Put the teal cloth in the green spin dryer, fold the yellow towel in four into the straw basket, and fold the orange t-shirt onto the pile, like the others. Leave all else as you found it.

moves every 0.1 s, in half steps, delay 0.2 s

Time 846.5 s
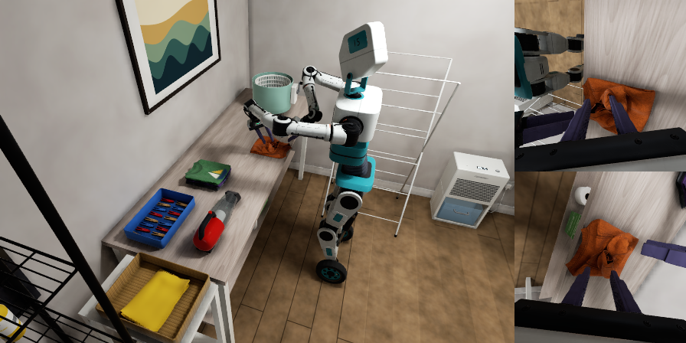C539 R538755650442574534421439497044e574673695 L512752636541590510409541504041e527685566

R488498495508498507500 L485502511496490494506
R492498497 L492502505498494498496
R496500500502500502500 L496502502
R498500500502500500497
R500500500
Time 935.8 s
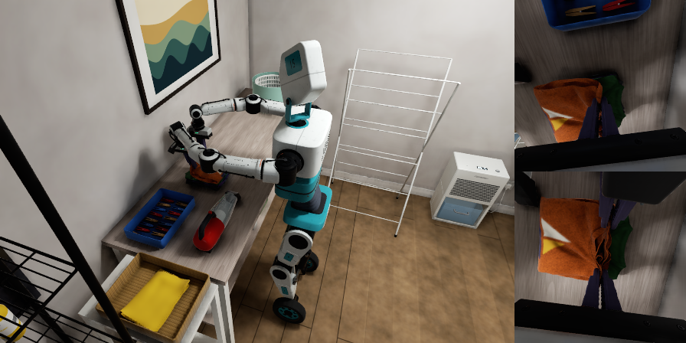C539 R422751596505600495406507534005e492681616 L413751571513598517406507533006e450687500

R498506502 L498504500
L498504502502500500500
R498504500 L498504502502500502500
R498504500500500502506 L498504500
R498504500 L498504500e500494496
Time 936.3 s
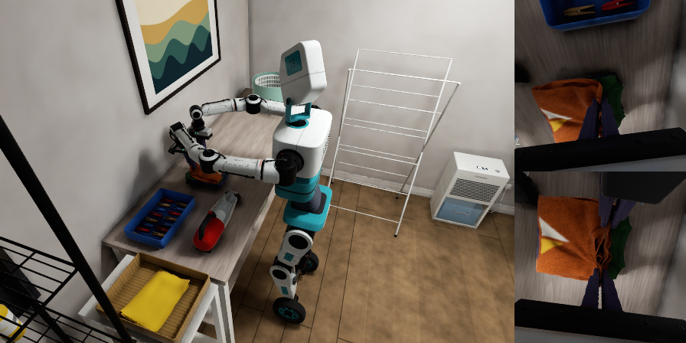C539 R422752597504600495406506534006e492682616 L412752572512598518406505533006e449688499

R498504502 L498504500
L498504500500500502500
R498504500502500502490
R498506500 L498504500502500502500
R498504502 L498504502
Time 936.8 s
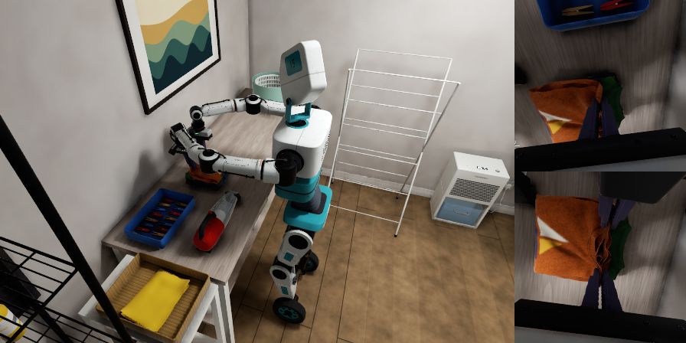C539 R421753597503600496406504533005e492682617 L412753571511598518406504533006e449687499

R498504502500500502500 L498504502
R498504500 L498504502500502502500
R498506502500502502500 L498504500
L498504500500500502500
R498504502502500502500 L498504500
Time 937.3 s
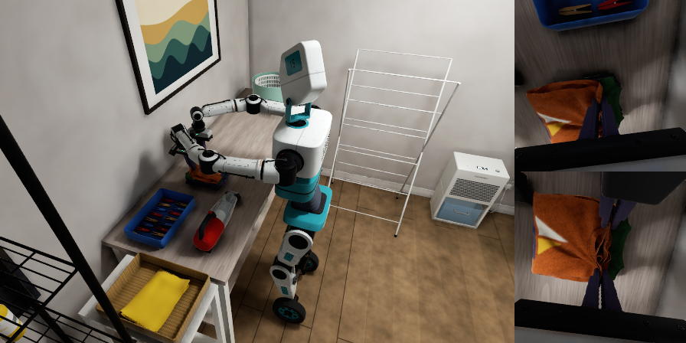C539 R421754597502600496406503534005e492682618 L411754572509598519406503534006e449688498

R498504500 L498504500
R498504500 L498504500502500502500
hold
hold
hold
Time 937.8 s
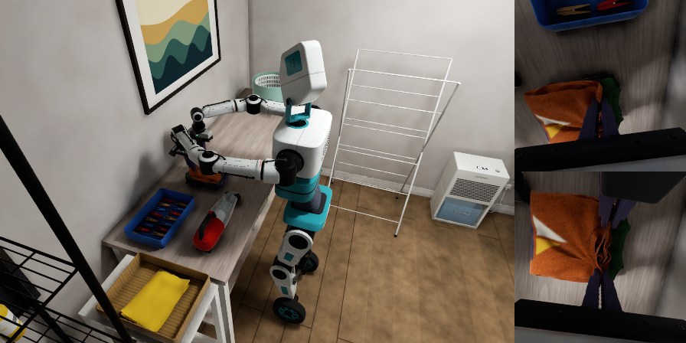C539 R421755597501600497406502534005e492683618 L411755572508598519406501533006e449688497

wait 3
R500502502
hold
hold
R498502500
hold
R498502500500500502514 L498500502500500500505
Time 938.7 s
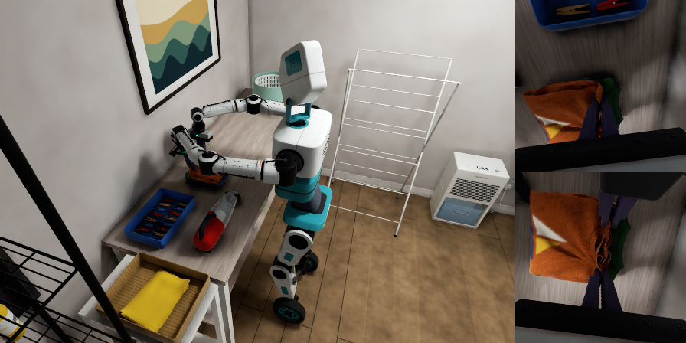C539 R420755597501600497406502534005e492683618 L411755572508598519406501533006e449688497

R496502502500500502505 L496502504
R492502503500500502514 L494502504500500500513
R490504501500500504500 L492502503500502502500
R490502501502500504516 L490502505500502502520
R492502503502500504500 L490502505502500504500
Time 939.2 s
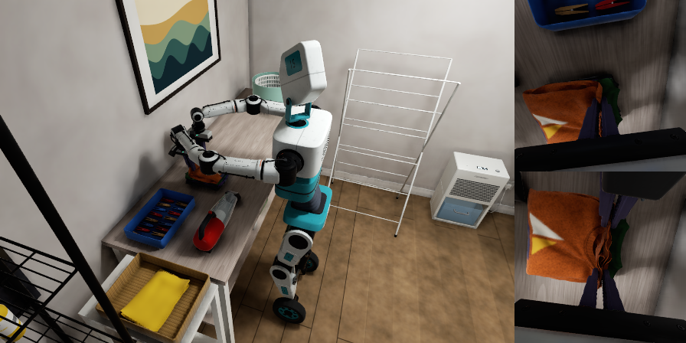C539 R419756598499600496406500534010e492683618 L410756572508598519406501534006e449689499

R492502501502500504512 L492502503502500504514
R492502503 L492502501
R492500503500500502505 L492502501500500502505
R492502503500500502500 L494502502502500504500
L496502502
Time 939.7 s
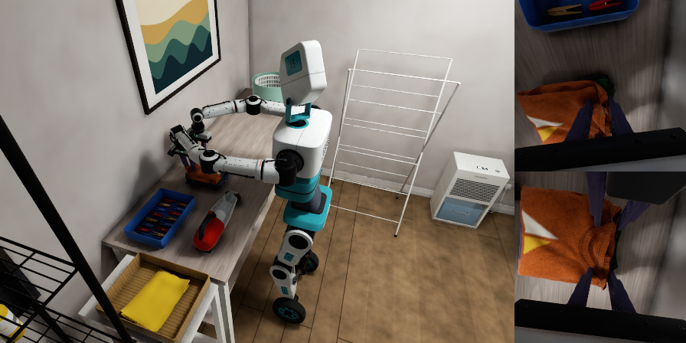C539 R417756599496600497406497534038e492683617 L407756573505598520406498534038e450689500

R498500500502500502500
hold
hold
R500500500
hold
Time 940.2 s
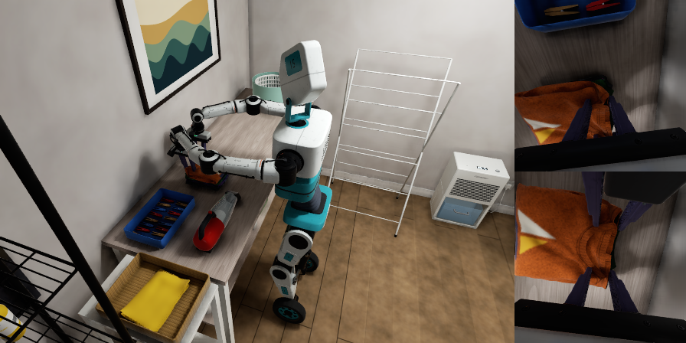C539 R416756599495600498406496534038e492683618 L407756573504598521406497534038e450689500

R498500500 L498500502
R494502504500500502500 L492500503500498502500
R488502505502500504504 L488502505502498504504
R483502507502500506500 L484504505502500506500
R480504505502500506500 L482504505501500508500
R479504507502500506500 L481504507503500508500
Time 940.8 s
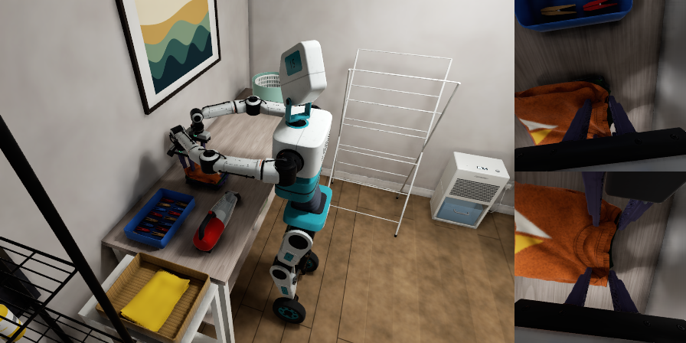C539 R414757600492600499406493534038e492684617 L404757574502598521406494533038e450689501

R481504507504500506500 L481504507504500506497
R481504507504500506500 L481504507502500506500
R481502507501500508500 L483502509501500508500
R481502507501500508500 L482502505503500508500
R483500507503500508503 L482500505503500508500
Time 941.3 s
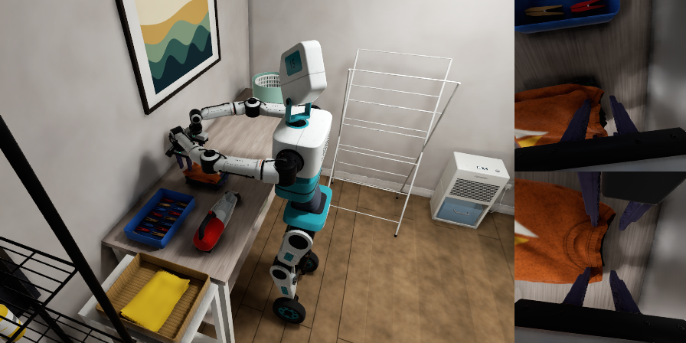C539 R409758601487599501407487533042e491685615 L400758576495597523407487533039e450690502

R484502505504500506500e500494496 L484500505502500506500e502500500
R484500505502500506500 L485502507502500506500e502496504
R484500505502500506500 L483502507503500508500
R484502505503500508495 L484500505503500508500
R484502505503500508500 L484502505502500506500
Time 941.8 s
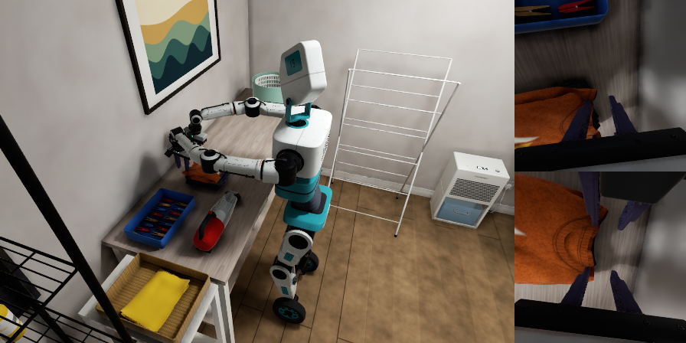C539 R404758603480598503408480533045e491684614 L395758578488596526408480533039e450690502

R483498507501500508500 L484498505502500506500
R488496505502500506505 L488496505504500506500
R490490503502500504500 L490490503504500506500
R492482501502500504500 L492482501
R496478502 L496478502500500504500
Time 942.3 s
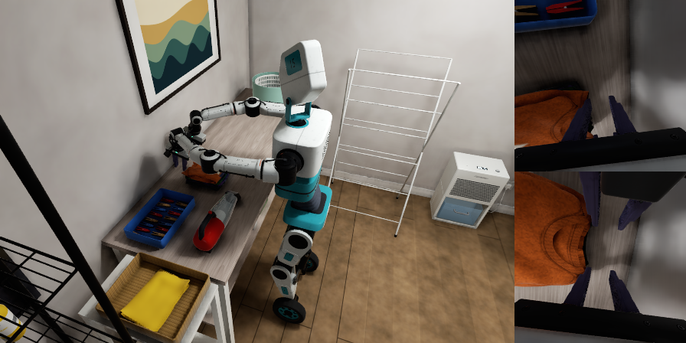C539 R400757604474597505409474533040e491684614 L391757579483594528409474532039e450690501

R498478502502500502500 L498478504500500504500
R498478502502500504500 L496478502
R496478502 L496478500502500502500
R496478502500500502500 L498478502
R496478500500500502500 L496478502502500504500
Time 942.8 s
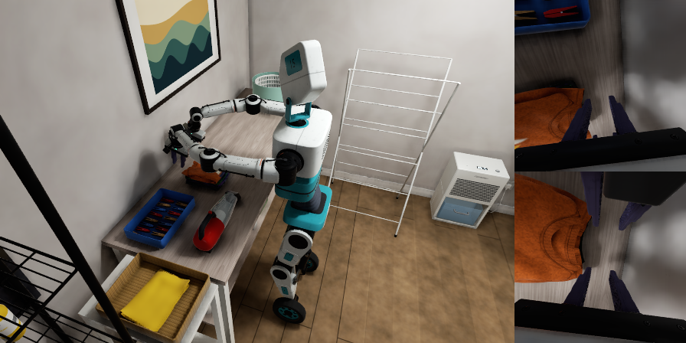C539 R399750605471596507410471532040e492681616 L390750579480594529410471532039e450687501

R496478502502500504500 L498478502
R496480502 L498480500500500502500
R496482502 L496482500502498502500
R498484500500500502500 L496484502
R498488500 L496488500500500502500
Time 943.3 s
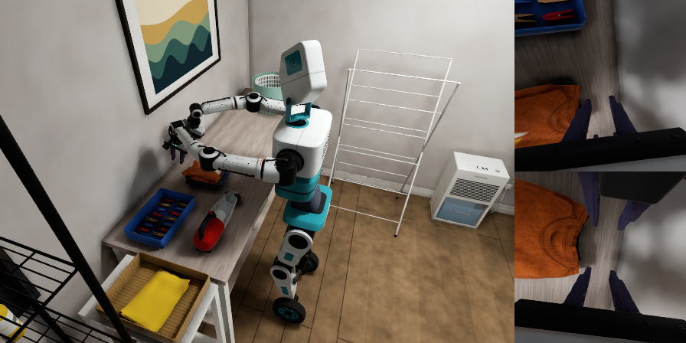C539 R398745605469595507411469532040e492678617 L389745580478593530410468531039e449685499

hold
R500500500
hold
hold
hold
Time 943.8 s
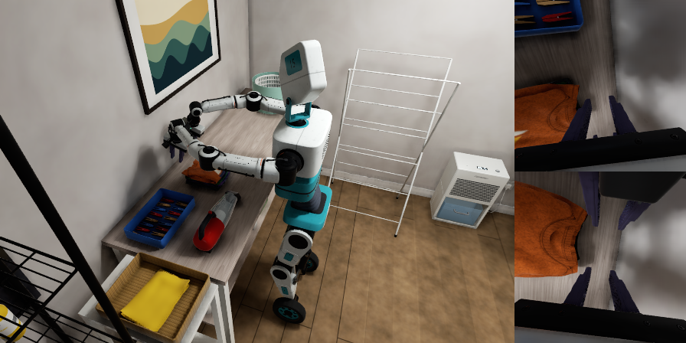C539 R398744605469595507411468532040e493678617 L389744580477593530411468531039e449684499

R506494502500500500505 L504494496500500500505
R512484503500500500509 L509484491500500498509
R522470506498500500500 L513470481
R530458506496498498508 L520458473500500496518e494474466
R539448511494498496500e525462542 L522448465498500496500e499466462
R543440509492498495509e533460544 L527442462498502494509
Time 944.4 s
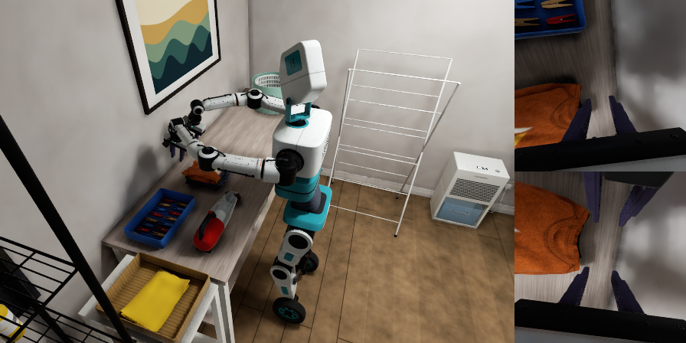C539 R402738606469595506411469532057e496673624 L392738576478593530410469531057e448680494

R547438511492498495500e533464544 L531440458498502494500
R549440509494498496508e533466540 L531440458498500494508
R553448510494500496500e537468541 L535446458496500494500
R560456508494500496508 L541454455496500494508
R566462509494498496500 L547462451
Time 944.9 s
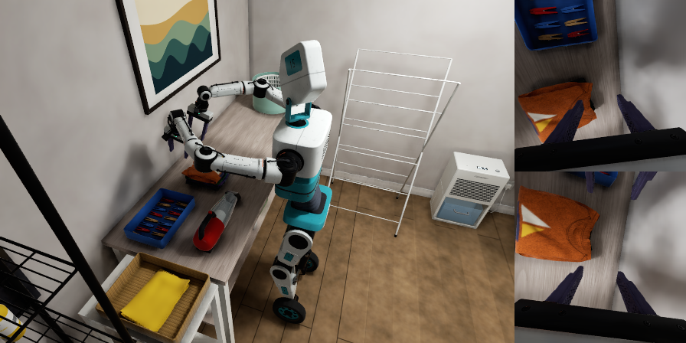C539 R414723609471596501409473532074e505663636 L399723566482594529409473532074e449672482

R570468507496498496507 L550468449498500496507
R572472507496500496500 L554472450496500494500
R574474505496500496508e549482540 L554474450496500494508e512484449
R576474505496500494500e552482538 L556474450496500494500e516484449
R576472505496500494508e550488534 L556474448496500496507e515488451
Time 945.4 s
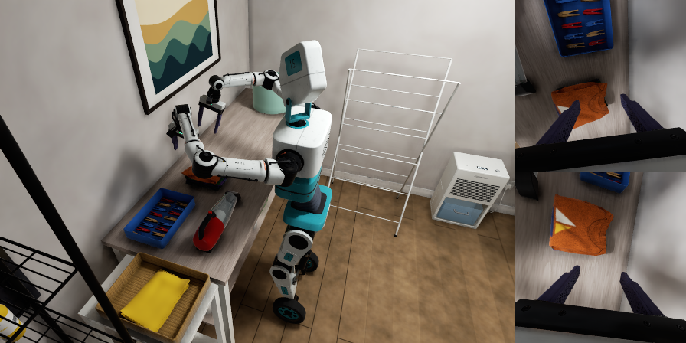C539 R435713611474596496409476533097e518658648 L414713551486595527408477532097e451668466

R574474507494498496500e550492534 L554474448496500496500e517490453
R576474507494498496507 L554472450496500494508
R576472505496500494500 L556472450496500494500
R574472505496500494508 L556474450496502496508
R574474505 L554474448496502496500
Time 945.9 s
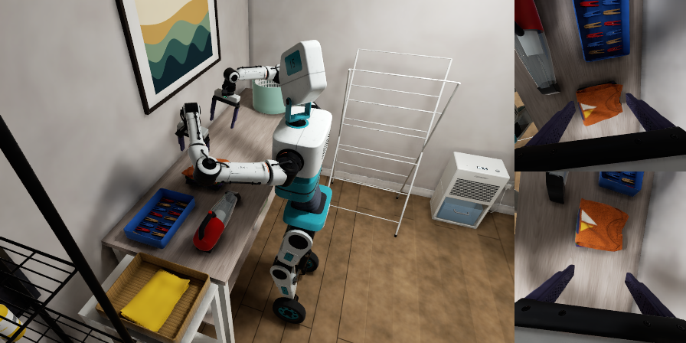C539 R453706612476597492408480533112e533656657 L427706539489596524407481533112e456666453

R574474507496500496505 L554474450496500494505
R566476507496500494500e545496515 L549476455
R554480504 L541480463498500496500
R540486503498498496500 L528484474498500496500e515490481
R524492502 L517490483
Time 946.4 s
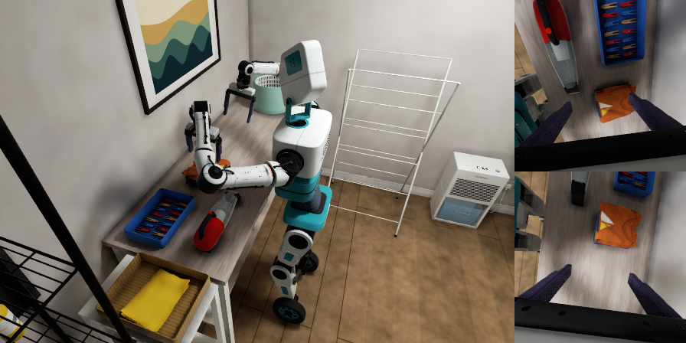C539 R472699614480597490407484534125e545656662 L441699525491597522407484533125e461665442

R510496503498500498500 L509496493498500498500
R502498500
hold
hold
hold
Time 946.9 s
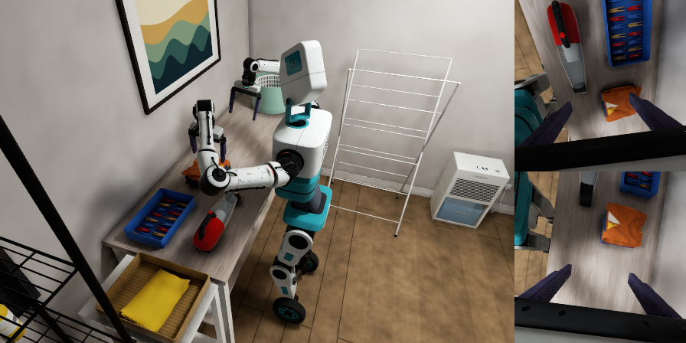C539 R477698614481597488407486533125e548656663 L444698522493597521407486533125e463664441

hold
hold
hold
hold
hold
